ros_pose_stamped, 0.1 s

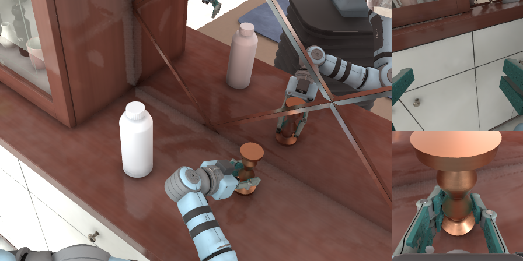R 401 -573 947, 43 -77 -46, -87 -49 -1, 39. L 533 247 861, 45 -88 -16, -89 -43 -16, 120. Camera -247 -297 1767, 70 -15 -70, -14 -99 7
right_pose: {position: {x: 0.4015, y: -0.5729, z: 0.9471}, orientation: {x: 0.737, y: -0.436, z: 0.448, w: 0.259}}
right_gripper: {position: 0.0391}
left_pose: {position: {x: 0.5335, y: 0.2469, z: 0.8609}, orientation: {x: 0.618, y: -0.448, z: 0.577, w: 0.291}}
left_gripper: {position: 0.1200}

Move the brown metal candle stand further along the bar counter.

right_pose: {position: {x: 0.4017, y: -0.5729, z: 0.9479}, orientation: {x: 0.737, y: -0.435, z: 0.447, w: 0.260}}
right_gripper: {position: 0.0000}
left_pose: {position: {x: 0.5336, y: 0.2469, z: 0.8609}, orientation: {x: 0.618, y: -0.448, z: 0.577, w: 0.291}}
